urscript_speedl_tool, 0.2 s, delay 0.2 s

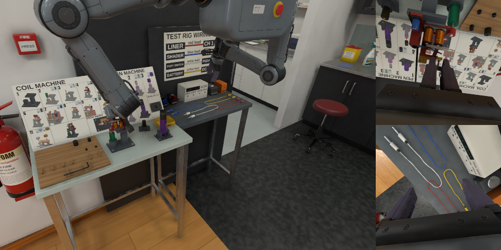R 166 425 1307, -17 98 11, -17 -14 97, 94. L -302 463 838, -45 58 68, -83 0 -55, 14. Base. Camera 1523, 2 51 86, 100 -5 0

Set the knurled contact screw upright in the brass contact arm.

speedl(in_tool([0.000, 0.000, 0.000, 0.00, 0.00, 0.00]), a=5) # right
rq_move(0) # right
speedl(in_tool([0.018, 0.000, 0.014, 0.00, 0.00, 0.00]), a=5) # left
rq_move(255) # left
set_base([0.000, 0.000, 0.00])
